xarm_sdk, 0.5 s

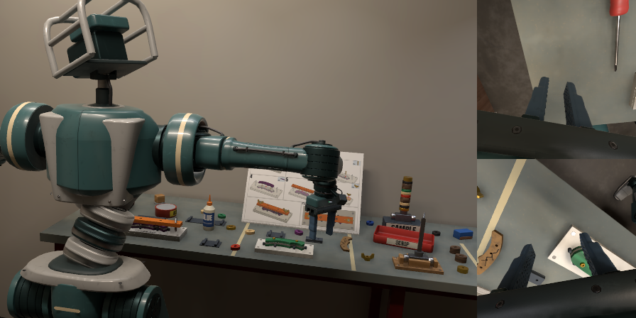R 321 -563 879, 1 0 -100, -73 68 -1, 62. L 438 274 902, 0 -1 -100, -35 -94 1, 22. Base. Camera -1073 -529 1388, 96 16 -21, 17 -98 5
right.set_servo_cartesian([320.5, -563.4, 878.9, -179.7, 0.3, -133.2])
right.set_gripper_position(483)
left.set_servo_cartesian([438.3, 273.7, 901.6, 179.6, -0.3, -20.4])
left.set_gripper_position(174)
base.move(0.0, 0.0, 0.0)

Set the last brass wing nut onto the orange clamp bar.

right.set_servo_cartesian([323.1, -698.3, 872.6, -179.8, 0.5, -167.7])
left.set_servo_cartesian([438.6, 273.5, 901.8, 179.6, -0.2, -20.4])
base.move(0.3, -0.2, 0.0)
